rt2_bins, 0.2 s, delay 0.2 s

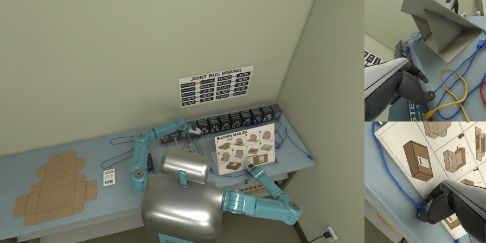R 438 -350 17, 11 -19 -98, 87 50 1, 9, tips 15 29 125, 15 64 126, 6 44 74. L 574 60 109, 2 1 -100, -45 89 0, 15, tips 15 -26 124, 15 -68 125, 6 -43 74. Base. Camera -364 -145 1492, 60 19 -78, 24 -97 -5

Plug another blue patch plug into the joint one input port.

0 128 128 128 128 128 128 255 128 129 128 128 126 127 128 128 128 128 128 128 128 128 128 216 128 128 128 128 128 128 128 128 128 128 128 128
